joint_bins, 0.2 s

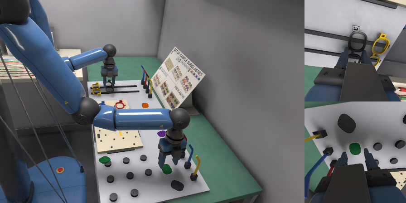R joints 19 26 73 0 -99 67, 564 -383 855, 0 1 -100, -100 -7 0, 53. L joints 8 -1 110 0 -108 -98, 418 262 849, 0 0 -100, -100 0 0, 41. Torso joints 708. Base. Camera 253 -875 1503, 32 78 -54, 95 -30 13

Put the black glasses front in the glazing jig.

128 128 128 128 128 128 144 109 124 136 128 124 147 84 128 128 128 128
